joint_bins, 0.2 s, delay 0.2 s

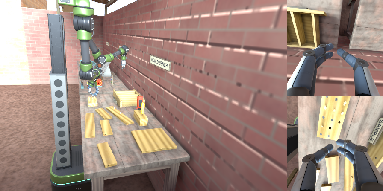R joints -69 2 86 25 -104 51, 187 148 132, 15 12 -98, 93 32 18, 8, tips 0 -13 146, 12 12 147, -12 12 147. L joints 24 25 89 -36 -95 -124, 561 501 349, 0 -1 -100, 1 100 -1, 9, tips 0 13 145, 12 -12 147, -12 -12 146. Torso joints 806. Base. Camera 13 -1671 745, 35 88 -31, 94 -34 8

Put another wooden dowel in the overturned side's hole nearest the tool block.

126 136 104 131 141 124 17 128 128 128 128 128 128 128 128 128 135 145 106 126 128 136 18 128 128 128 128 128 128 128 128 128 128 128 128 128
